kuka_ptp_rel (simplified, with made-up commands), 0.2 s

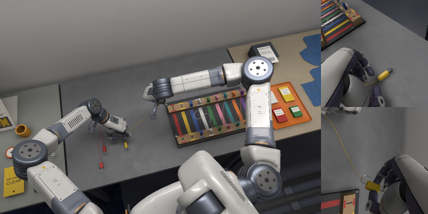R joints 100 29 -108 106 70 -67 29, 533 -85 967, 2 -44 -90, 66 68 -31, 4, tips 18 33 106, 18 60 108, 6 44 66, -10 42 59, -21 41 53. L joints 87 33 -117 80 136 -64 -76, 468 134 848, -28 13 -95, 32 95 4, 10, tips 17 -29 107, 17 -65 108, 6 -43 74, -10 -40 66, -21 -39 60. Torso joints 713. Base. Camera 44 86 1936, 43 -16 -89, -34 -94 0

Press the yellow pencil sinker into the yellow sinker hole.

R: GRIP(1.1)
L: PTP_REL {A1 -0.26, A2 0.60, A3 -0.10, A4 0.94, A5 -0.18, A6 1.65, A7 1.36}
L: GRIP(10.6)
